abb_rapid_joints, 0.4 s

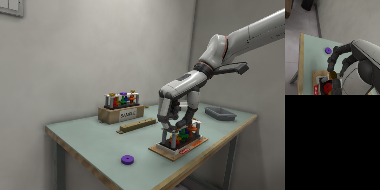R joints -27 -3 114 21 70 -106, 399 324 875, 0 1 -100, -9 100 1, 0, tips 10 52 155, 38 81 156, 9 63 102, -14 58 91, -30 57 82. Torso joints 302. Base. Camera -83 515 1065, 97 -16 -17, -15 -99 7
MoveAbsJ [-27.1,-3.0,114.2,21.3,70.3,-105.9], vmax, fine, tool0;
g_MoveTo 0.0;
Set_thumb [9.9,51.9,154.7];
Set_index [37.9,81.2,156.5];
Set_middle [8.8,63.3,101.6];
Set_ring [-14.0,58.3,91.3];
Set_little [-30.0,56.7,82.0];
Set_torso [301.6];
Set_base [0.0,0.0,0.0];

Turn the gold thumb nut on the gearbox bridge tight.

MoveAbsJ [-27.2,-3.0,114.2,21.3,70.3,-105.8], vmax, fine, tool0;
Set_thumb [21.8,51.4,152.4];
Set_index [28.1,82.0,154.6];
Set_middle [8.8,63.2,101.3];
Set_ring [-14.1,58.3,91.0];
Set_little [-29.9,56.8,81.5];
Set_base [0.1,0.0,0.0];
